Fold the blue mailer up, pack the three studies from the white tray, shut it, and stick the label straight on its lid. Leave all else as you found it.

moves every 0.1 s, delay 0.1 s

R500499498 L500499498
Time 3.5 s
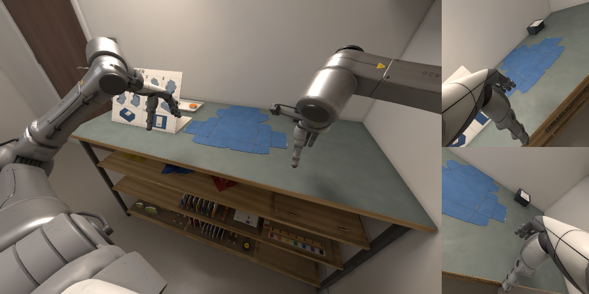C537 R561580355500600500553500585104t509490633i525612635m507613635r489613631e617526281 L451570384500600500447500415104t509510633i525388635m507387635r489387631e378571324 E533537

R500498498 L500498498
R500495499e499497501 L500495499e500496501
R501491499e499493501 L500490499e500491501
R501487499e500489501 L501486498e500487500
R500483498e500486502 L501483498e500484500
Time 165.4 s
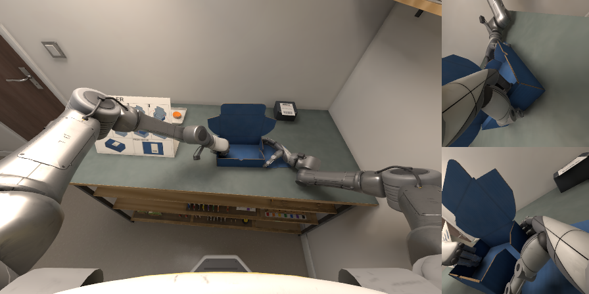C551 R552670384404527498498499600104t506471624i525630622m507629624r489628622e624600300 L500673384494593537400494499004t515469634i525449633m508449632r489453558e419570334 E500550

Rt498501500r499497501 L501509497r500500501
Rt498501500m500498501r499496502 Li501498500m501498500r500500501
Rt498501500i499499501 Lt500498499i501497501m501498500
R497499501t498501500r499497501 Lt500498499i502492502m501496500
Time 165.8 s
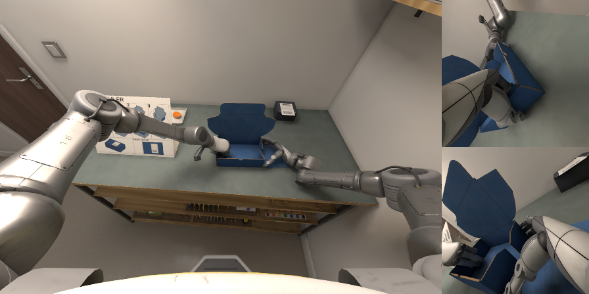C551 R552670385404527498498499600104t507472625i525631621m507630624r489628622e623600300 L500674384494593537400494499009t514475635i524451631m508448632r488453558e419571334 E500550

Rt499507503i499497502m500496501r500499500 L498505497t500499499i504483504m501489502r501502505
Rt499507503 Li502479504m501485503r501503510
Rt500506503i500497502 Lt501497499i502476504r501502513
Rt500505502m500497501r499500500 Lt501496499i502473504m498493501
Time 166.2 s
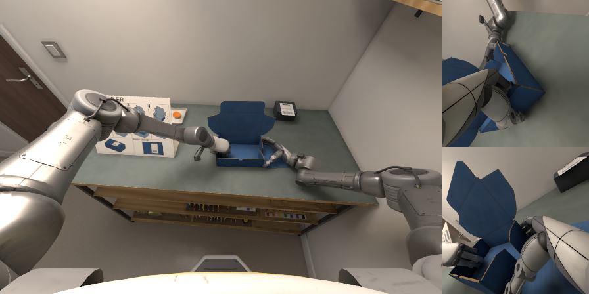C551 R552670385404527498498499600104t507472625i525632621m507630624r489628622e623600300 L500674384494592538400494499018t514476634i525445631m509438633r489454560e420571335 E500550

Rt500504502i500498501 Lt501495499i500473505m498497501r500500508
Rt500504502i500498501 Lt501493500i501479506m498500501r500501504
Rt500503502i500499501m500498501 Lt501489499i501491505m499504500r500501500
Rt500503502 Lt502481496i501498503m499508497r500500497
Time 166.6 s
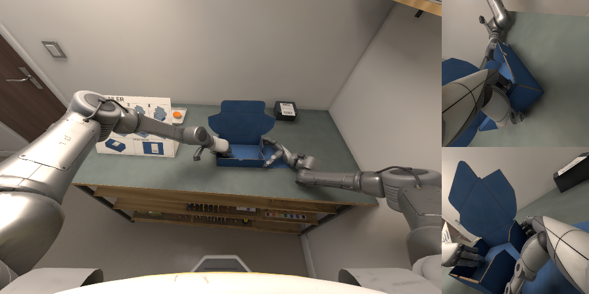C551 R552670385404527499498499600104t507471624i525632622m506630624r489628622e624600300 L500674384495593537400495499024t515473634i523436631m507431635r489456573e419572334 E500550

Rt500504502i500498501 Lt503474492i501502501m499510495
Rt500505502 L496498498499501499500t502477493i501500501m499506497r500500497
Rt500505502 L491488498497502497500t502481495i501498502m500500501r500500497
Rt500505503 L491485499498502496500t501486497i501497502m500497502r500500497e479509491
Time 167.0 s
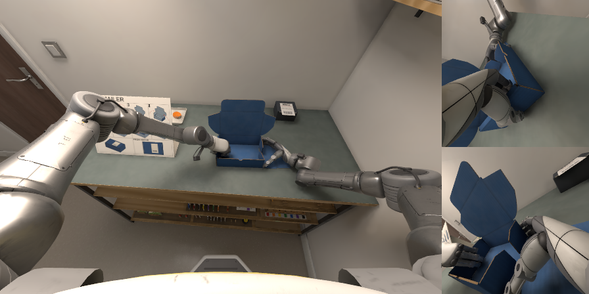C551 R552671385404527499498499600104t506470624i524632622m506629625r489627622e623601300 L500673383496593536400495500017t515471634i524437632m506439632r489455571e418572334 E500550

Rt500501501m500501499r499503498 L495490499t501490498i501495502m501496502r500500497e490508495
L499495499500500499500t501492499i501494502m500496501r500500497e497507497
Lt501493499i501494502m500497501r500500497e499506498
Rt499501500i500498501 L500499499t501494499i501495502m500497501r500500497
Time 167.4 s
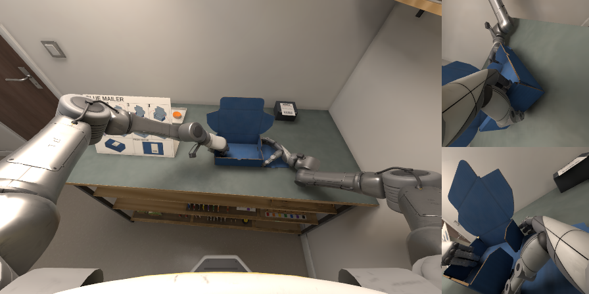C551 R552670385404527500499499600104t507475627i525630622m506629625r489630621e624601299 L498670383498594535400498502022t515473635i525435634m507436634r489453570e413572332 E500550

Rt499503501m500499500 Lt501495499r500501498
Rt499503501 Lr500502499
Rt499503501m500497502 Lt501495499i500498500r500503500
Rt499501500m500500501 Lt501495499m500499500
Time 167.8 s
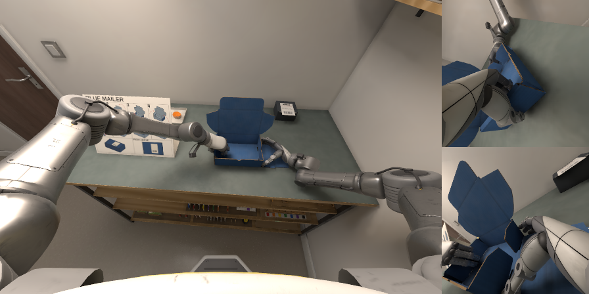C551 R552670385404527500500499600104t507477627i524629623m506628624r489630620e624601299 L498670383499594534400498502026t514474635i526431635m507433635r489453568e413573331 E500550

Rt499499499
Rt499498499i500501500m500502499
Rt499497499 Lt502491499i500501500m500502500
Rt499497499m500501499 Lt502488498i500503499m500503499r500501498
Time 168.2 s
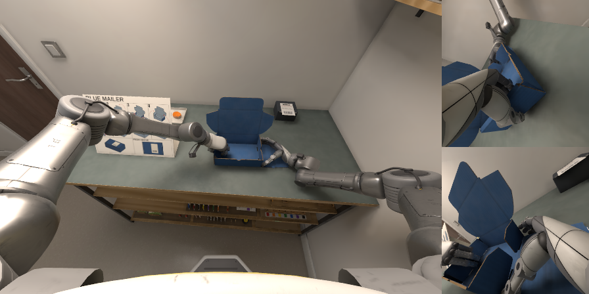C551 R552670385404526500500499600104t507477627i524629623m506628625r489630620e624601299 L498670383499594535400498502029t514475635i525429635m507432635r489455568e413573331 E500550

R501497498500501499500t499495497i500503498m500504497r500503498 Lr500500497
R503495498499502497500t499490493i500508493m500509492r500504497 Lt502489498i500501500
R505493497499502496500t499488490i500511489m500512489r500508493 Lt502490498m500501500r500499497
R505492497500502496500t499490490i500510491m500510491r500507493 Lt502491498
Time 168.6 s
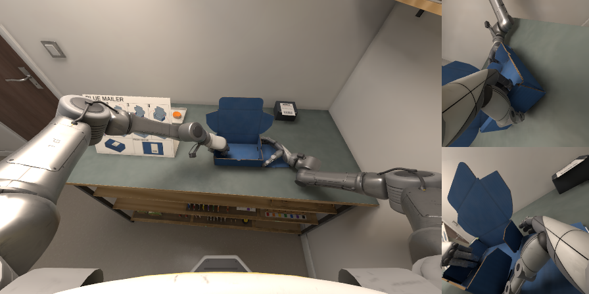C551 R552670384404528501501499600104t506471624i524633621m506633622r489633618e626600298 L498670383499594534400498502026t514474635i526431635m507433634r489454567e413573331 E500550

R505493497500502497500r500507493 Lt501493499r501501498
R504493498500501497500m500502498r500506494 Li500499500m500500499
R502495499500501498500 Lt501494499m500499500r500502500
R500497499r500502498 Lt501494499r500502501
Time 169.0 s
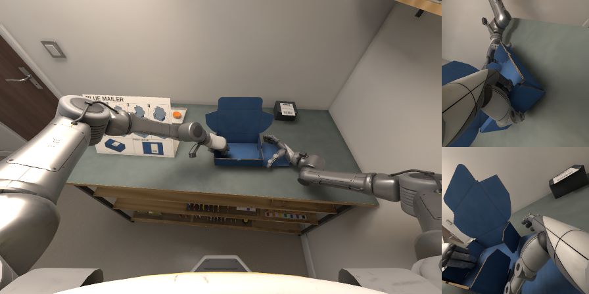C551 R555667384406533504504500600104t506461615i525643612m506643613r489641610e630598295 L498670383499594534400498502026t514474635i525430635m507433635r489454565e413573331 E500550

Lr500501502
Li500501500m500501500
R499498498500500499500t500501500i500497502m500499501r500498502 Lt501493499
R500494497500499495500t500505503i500494506m500495505r500495505 L500500498500500502500r500500499
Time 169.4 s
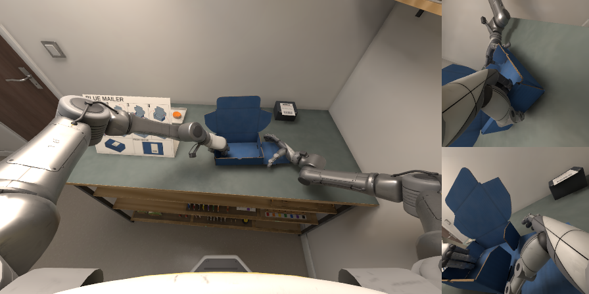C551 R555667384406534504504500600104t506461615i525643612m506643612r488643608e630597294 L498670383499594534400498502027t515473635i525429635m507432635r489455567e413573331 E500550

R501489495500499490500t501507506i500491508m500492508r500492508 L500501498500500504500
R501485494500498486500t501509509i500490510m500490510r500490509 L501501499500500505500t501495499i500501500
R501483493500498484500t501512508i500489509m500489509r500489509 L501501498500500505500t501496499r500501500
R501482492501497483500t501511506i500489509m500489509r500489509 L501501498501500506500t501497499i500500499m500499500r500501501
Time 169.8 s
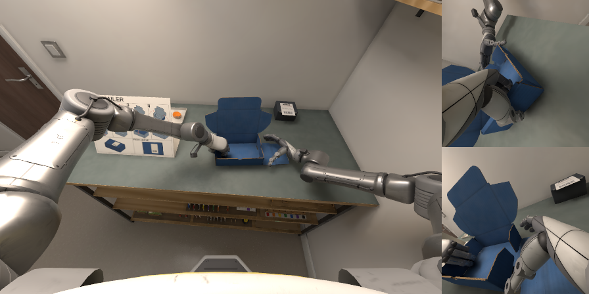C551 R556664383411546503503499600104t506468621i524634620m506635620r488636616e635594291 L498671383494594534400493502026t515472635i525429635m507432635r489455566e417569333 E500550

R500482491501497483500t501510504i500488508m500489508r500489508 L501501498501500506500r500501502
R499482493501497482500i500488507m500489507r500489508 L501501499500500506500
R497483494501498482500i500488506m500488506r500489507 L501502499500500506500t501495499i500503500m500502500
R493485496501498483500t500502500i500489505m500488505r500489505 Lt501491498i499506499m500504499r500500499
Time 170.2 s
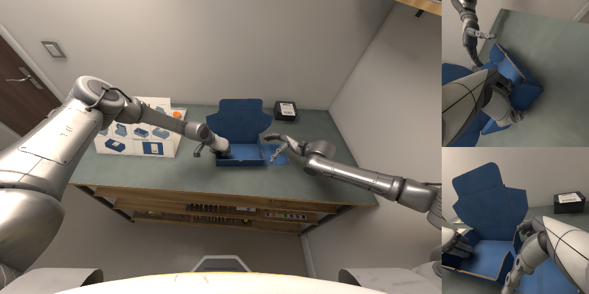C551 R558658380426567500498498600104t508481629i524620631m506621631r489622626e639595283 L498672383486593535401485502026t515472634i526428635m507431635r489456568e425563337 E500550

R488488497501497483500t500503501i500489503m500489503r500488502 Lt502487497i499507499m500506498r500500497
R482490500500497483500t501506504i500490501m500489501r500488501 Lt501487497
R478492501500498482500t501508504i500491500m500490500r500489500 Lt500495499i500503500m500502500r500499497
R476493502501498482500t501510503i500492500m500490500r500490500 Lt500498499i500500501m500500501r500499497
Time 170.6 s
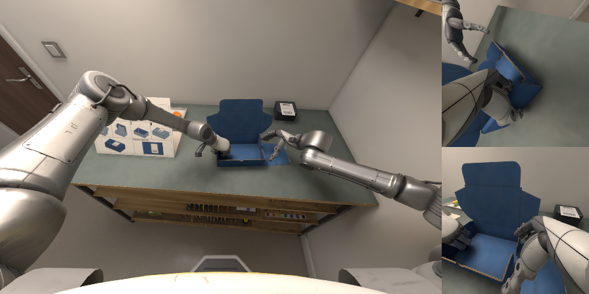C551 R554653379445584499495497600104t508485631i524605636m506607635r489607631e637596285 L498672383483592535402482502017t516467633i525432634m507435634r489456566e428561337 E500550

R476493502501497483500t502511502i500491500m500489500r500490500 L499499498t499499500i500499501m500499501
R475494502500497483500t502510501i500496500m500495500r500495500 Lt499499500m500499500r500499500
R475496503500498482500t502510500i500496500m500495500r500496500 Lt499499500r500500502
R474499504501498483500t502510500i500497500 Lt499500500i501498500r500501503
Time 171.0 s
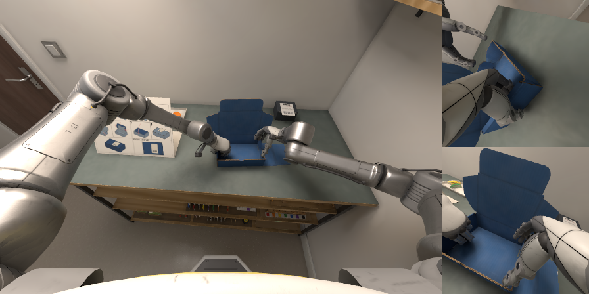C551 R545651381469595499491498600081t510498634i524595636m506594635r489595631e630596296 L498672383483592535402482502019t516468634i525432635m507434635r489455563e428561338 E500550

R474502505501498484500t500501500i500498500m500498500 Lt499500500m500499500r500501503
R477508508500498487500t500512501i500491500m500495500 Lt499500500
R481513510500498492500t500502500i500499500m500499500 Lr500501502
R488510506501499496500m500501500 Lr500501502
